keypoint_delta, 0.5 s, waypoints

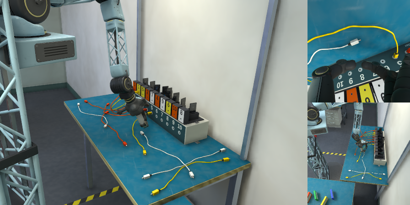R -22 617 1267, 45 85 29, -14 -25 96, 13, tips 0 -19 158, 30 125 157, 0 17 160, -30 124 157. Camera 1493, 1 37 93, 100 -4 0

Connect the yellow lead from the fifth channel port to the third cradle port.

R503501448478509422520512425t500500500i500500500m500500500r500500500
